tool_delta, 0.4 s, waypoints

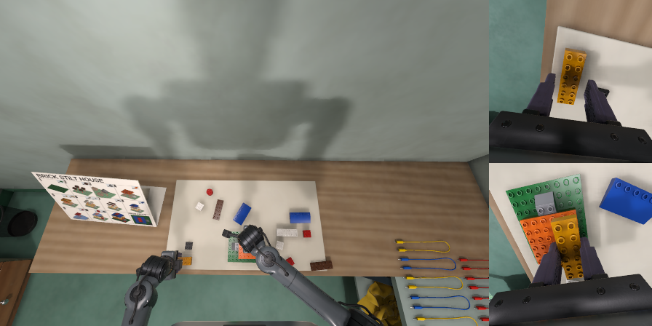R 20 874 5, 0 100 0, 2 0 100, 31. L -285 909 -84, 0 100 0, -2 0 100, 46. Base. Head 0 68. Camera 1766, 0 93 37, 100 0 0

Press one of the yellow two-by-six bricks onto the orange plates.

R500503513500500500470 L500500500 B500500501 E500500
